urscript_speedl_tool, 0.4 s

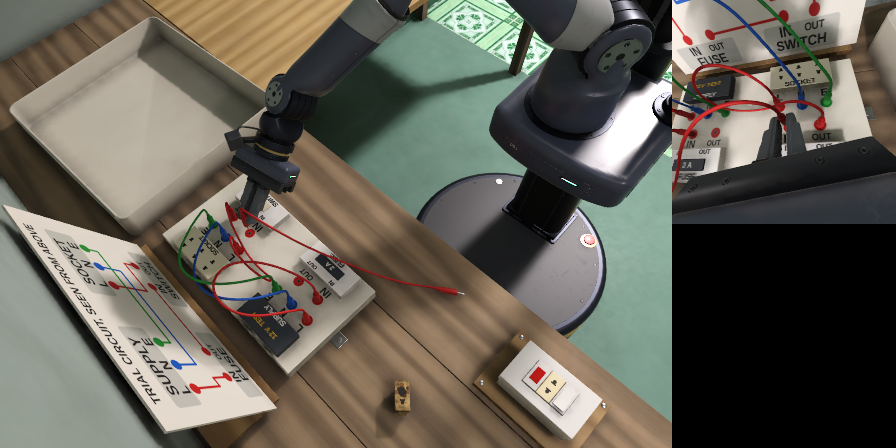R -203 775 483, -42 70 -57, -81 -1 59, 9. Camera 853, -5 86 51, 100 6 0

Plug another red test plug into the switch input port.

speedl(in_tool([-0.031, 0.000, 0.032, 0.00, 0.00, 0.00]), a=5)
rq_move(254)
